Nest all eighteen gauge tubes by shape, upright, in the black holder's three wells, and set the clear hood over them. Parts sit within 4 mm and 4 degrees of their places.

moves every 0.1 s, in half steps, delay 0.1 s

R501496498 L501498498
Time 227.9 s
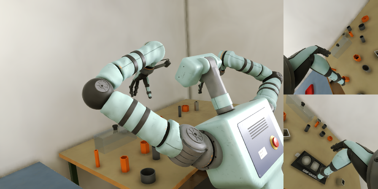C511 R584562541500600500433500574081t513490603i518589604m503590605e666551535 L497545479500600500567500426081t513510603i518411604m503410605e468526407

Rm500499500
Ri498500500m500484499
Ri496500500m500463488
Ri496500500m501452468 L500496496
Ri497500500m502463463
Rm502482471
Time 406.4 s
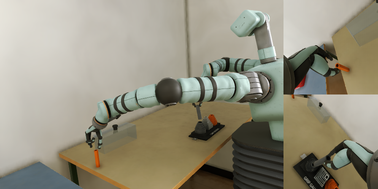C511 R572580549509598481416517551008t513525604i513552605m505538553e633533606 L441598480500600500591500458019t513483604i513439605m506464563e522533431

L504494500
hold
hold
R505506498497500505500 L504510500500502500500t500496500i499503500
R507512494497500507500 L504524500499504502500t500497500i500504499m500500499
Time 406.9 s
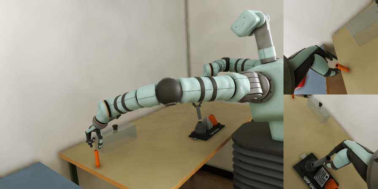C511 R572581549508598481415517551008t513525604i513552605m505538553e633533606 L441598480500600500590500457019t513483604i513439605m506464563e522533431

R506510496496500505500 L502522501499504502500t500499500i500502500m500499500
R504504497 L502512501t500499500i500502500
R503502499 Lt500496499i500505499m500500499
R504502500 Lt500500501i500501500m499500500
R504502502 Lt500496499i500504499m500500499
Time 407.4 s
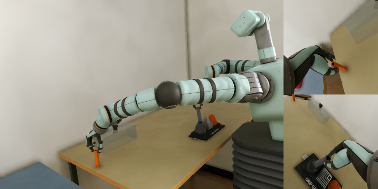C511 R572583549505598478415516550008t513525604i513552605m505538553e634537607 L441603480500600500590500455012t513479604i513444605m506463562e521536432

R500504504 Lt500501501i500498501m500500501
R501504503502500501500 L504496500
R503502499504500502500
R507498490511500505500
R510496483520500509500
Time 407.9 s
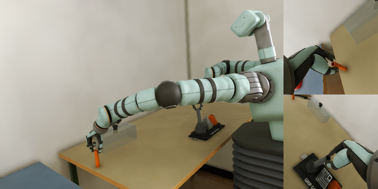C511 R572585549504598481415513551008t513525604i513552605m505538553e634538607 L441603480500600500590500455014t513479605i513443606m505463562e522536432

R512496479524500511500
R512496479524500509500
R508498488515500505500
hold
hold
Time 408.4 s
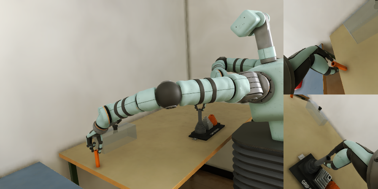C511 R574585545497600498414498552008t513525604i513552605m505538553e626532602 L441603480500600500590500455014t513479605i513443606m505463562e522536432

hold
R503508499 Lt500496500i500504500
R504522497 L503498499t500493500i500506500
R503534499 Li500506500
R502540501 Lt500494500i500507500
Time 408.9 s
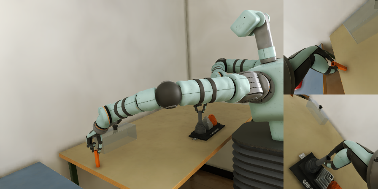C511 R574589545497600498414498552008t513525604i513552605m505538553e626534601 L441603480500600500590500455008t513475605i513446606m505463563e521536432

R504540500 Lt500498500
R503536499 Lt500495498i501506498m500500499
R503528499 Lt501491497i502509497m500500497
R503520499e504528500 Lt501490497
R503512499 Lt501489497i501509497m500500497
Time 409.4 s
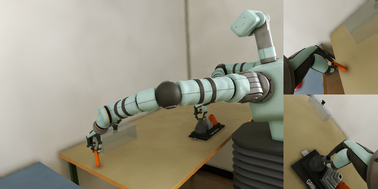C511 R574599545497600498414498552008t513525604i513552605m505538553e626543601 L441603480500600500590500455005t513474605i513450606m505463561e521536432

R503506499 Lm500500497
hold
Lm500500497
hold
hold
R504498500t500504499i501496499 L506478501m500500498
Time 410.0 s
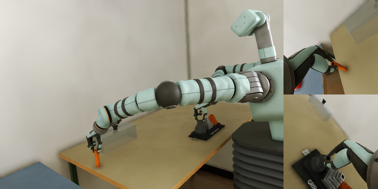C511 R574601545497600498414498552008t513525604i513552605m505538553e626546601 L441603480500600500590500455005t513473605i513450606m506463556e521536432

R504500500t500501500i500499500 L508460502
Rt500499500i500501500 L520450509500504500500
R503494499t500498500i500502500 L536442522501508498500m500500498
R502480501t500498500i500502500 L557440534502512496500
R504464502t500497500i500503500 L574440544502516496500
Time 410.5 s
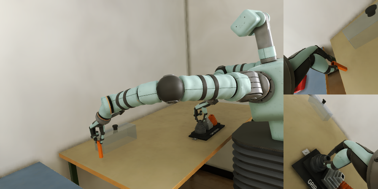C511 R574600545497600498414498552011t512523604i513554605m505538553e626546601 L447592484500600500588500452005t513473605i513449606m506463554e523531428

R507456508t500491500i499510500m500499503 L584448551502518496500
R509456522500498500500t501486500i500515500 L590456553503520495500
R516456550501494498500t500482501i500518500m500498506 L593464555503522495500
R528458577501492498500t500487500m500499506 L593470557503522495500
R535470594500490500500m500500505 L594474558501524494500e502484505
